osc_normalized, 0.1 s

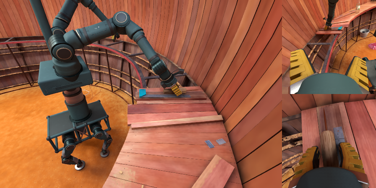R 600 -576 39, 55 -32 -77, -50 -86 -1, 49. L 528 101 238, 6 -94 -32, -91 9 -41, 87. Camera 58 -1041 479, 42 70 -57, 86 -51 0

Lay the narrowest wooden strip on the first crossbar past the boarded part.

[-0.008, -0.004, 0.062, 0.000, 0.000, 0.000, -0.09, 0.000, 0.000, 0.000, 0.000, 0.000, 0.000, -1.00]
